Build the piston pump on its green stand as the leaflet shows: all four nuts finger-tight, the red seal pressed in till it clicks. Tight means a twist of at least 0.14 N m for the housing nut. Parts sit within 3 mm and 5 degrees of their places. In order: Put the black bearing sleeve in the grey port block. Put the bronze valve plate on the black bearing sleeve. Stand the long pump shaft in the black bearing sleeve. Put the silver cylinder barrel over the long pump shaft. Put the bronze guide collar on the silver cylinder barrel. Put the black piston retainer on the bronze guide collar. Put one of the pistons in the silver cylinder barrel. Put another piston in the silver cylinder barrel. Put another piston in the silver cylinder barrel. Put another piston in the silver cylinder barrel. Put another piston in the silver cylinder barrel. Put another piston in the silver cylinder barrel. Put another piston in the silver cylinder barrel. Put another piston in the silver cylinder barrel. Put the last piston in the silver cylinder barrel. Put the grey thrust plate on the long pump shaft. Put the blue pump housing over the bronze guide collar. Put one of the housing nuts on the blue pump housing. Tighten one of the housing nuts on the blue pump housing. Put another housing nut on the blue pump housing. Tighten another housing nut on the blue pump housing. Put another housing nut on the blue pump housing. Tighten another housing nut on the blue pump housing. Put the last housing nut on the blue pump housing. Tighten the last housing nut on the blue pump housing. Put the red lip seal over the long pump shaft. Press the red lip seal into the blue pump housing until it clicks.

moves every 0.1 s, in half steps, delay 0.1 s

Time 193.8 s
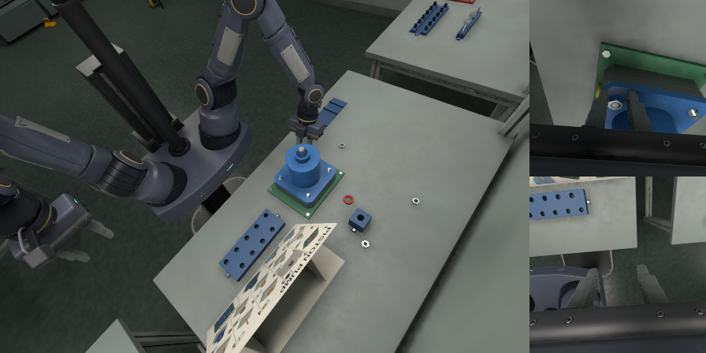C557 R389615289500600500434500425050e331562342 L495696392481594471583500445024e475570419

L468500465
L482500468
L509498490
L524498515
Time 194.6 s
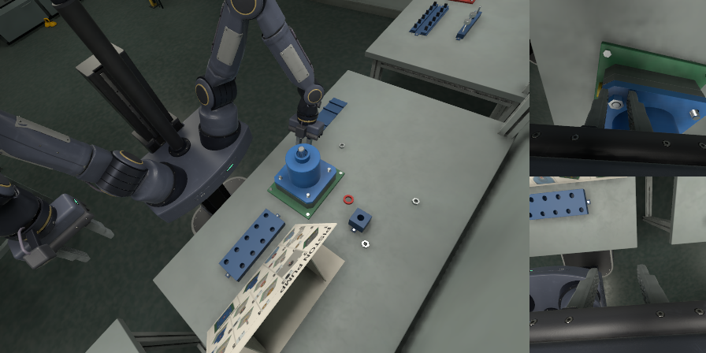C557 R389615289500600500434500425050e331563342 L495696392481594471583500445024e475570418

L471500466
L484498468
L506498487
L524498515
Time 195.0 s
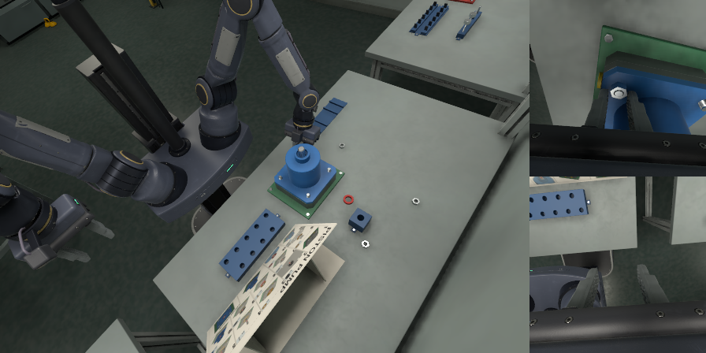C557 R389615289500600500434500425050e331563342 L492696387481594472583500445024e474569417

L527500533
L514500533
L496498518
L474498488
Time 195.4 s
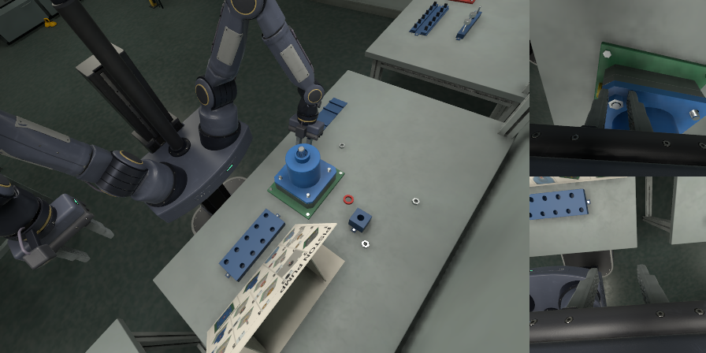C557 R389615289500600500434500425050e331562342 L495696392481594471583500445024e476570418

L470500464
L483500470
L507500489
L524498513
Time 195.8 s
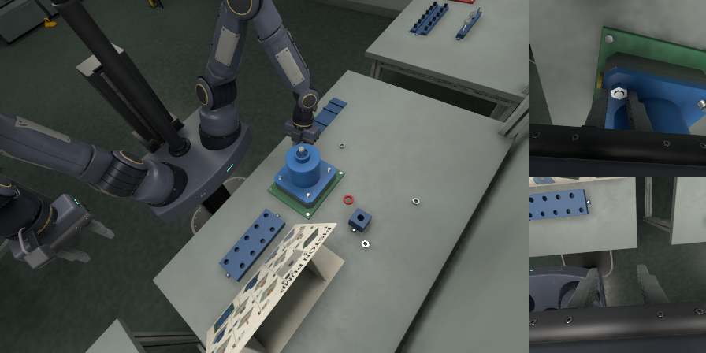C557 R389615289500600500434500425050e331562342 L492696387482594472584500445024e474569417

L526498531
L516498532
L494500519
L473500491
